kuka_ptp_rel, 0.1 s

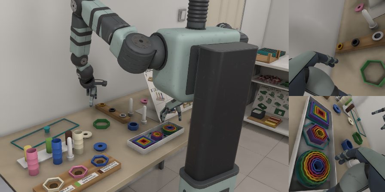R joints 98 41 16 124 -14 16 -111, 316 -146 57, 0 0 -100, 36 93 0, 77, tips 12 -5 104, 20 84 106, 5 84 105, -9 34 55. L joints 121 14 -3 110 -22 16 -46, 500 195 147, -1 -1 -100, -86 51 0, 81, tips 12 9 104, 20 -87 105, 5 -88 105, -8 -34 55. Torso joints 805. Base. Camera -666 639 681, 78 -49 -38, -51 -86 5

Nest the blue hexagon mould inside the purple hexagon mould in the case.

R: PTP_REL {A1 0.99, A2 2.70, A3 -1.47, A4 -0.59, A5 -0.75, A6 -0.47, A7 0.85}
R: GRIP(76.2)
